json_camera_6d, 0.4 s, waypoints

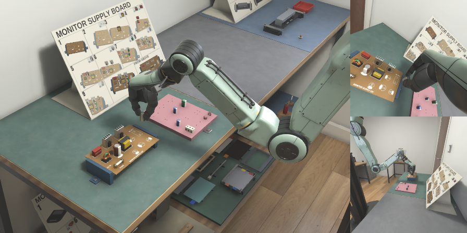R -94 -11 1298, -8 80 60, -76 -44 48, 2, tips 19 42 149, 21 72 150, 8 54 76, -14 51 67. Camera 876, 6 -80 -59
{"arm": {"position": [-0.094, -0.011, 1.298], "rotation": [-0.647, 0.418, -0.637, -0.758, -0.437, 0.484], "gripper": 0.002, "thumb": [0.019, 0.042, 0.149], "index": [0.021, 0.072, 0.150], "middle": [0.008, 0.054, 0.076], "ring": [-0.014, 0.051, 0.067]}}

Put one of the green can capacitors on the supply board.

{"arm": {"position": [-0.114, 0.005, 1.275], "rotation": [-0.847, 0.278, -0.453, -0.527, -0.546, 0.650], "gripper": 0.000, "thumb": [0.020, 0.049, 0.146], "index": [0.022, 0.065, 0.148], "middle": [0.008, 0.054, 0.076], "ring": [-0.014, 0.051, 0.067]}}
